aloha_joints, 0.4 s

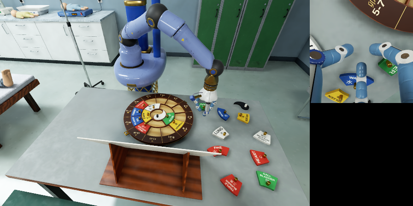R joints -43 56 25 79 -27 51 -107, 355 470 66, 0 -1 -100, -100 -2 0, 29, tips 0 -23 147, 20 11 147, -20 12 147. Torso joints 578. Base. Camera 1004 338 659, -74 -15 -65, -17 98 -3
[-0.750, 0.985, 0.429, 1.370, -0.465, 0.894, -1.861, 0.21, 0.000, -0.023, 0.147, 0.020, 0.011, 0.147, -0.020, 0.012, 0.147, 0.578, 0.000, 0.000, 0.000]

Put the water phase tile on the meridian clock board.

[-0.950, 1.184, 0.434, 0.970, -0.455, 1.073, -1.799, 0.21, 0.000, -0.022, 0.146, 0.020, 0.011, 0.147, -0.019, 0.011, 0.147, 0.578, 0.000, 0.000, 0.000]
